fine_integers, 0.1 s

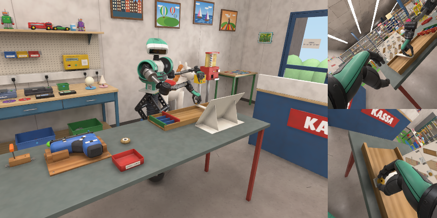R 463 37 74, 0 -1 -100, 97 25 0, 15, tips 12 30 124, 24 57 125, 6 63 126, -10 41 57, -21 41 52. L 399 364 244, 32 -47 -82, -47 67 -57, 50, tips 15 -14 124, 24 -79 125, 6 -79 125, -10 -40 66, -21 -39 59. Base. Camera 998 -1927 697, -39 86 -33, 91 42 2
46276,3727,7393,19161,24841,-57,1507,1172,2984,12353,2424,5689,12482,627,6293,12557,-1010,4062,5719,-2147,4080,5201,39922,36392,24377,-8455,27125,-8529,5001,1451,-1421,12441,2405,-7950,12520,648,-7894,12492,-995,-4020,6630,-2116,-3887,5920,0,0,0

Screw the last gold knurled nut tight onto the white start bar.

46321,3344,7360,20372,23942,-159,8,2072,5584,11353,2151,4511,12012,525,4663,11839,-1037,4086,5684,-2113,4110,5088,39892,36323,24407,-8453,27123,-8518,5000,1460,-1508,12442,2410,-7963,12522,644,-7897,12488,-1004,-4031,6579,-2086,-3891,5920,-9,-5,0
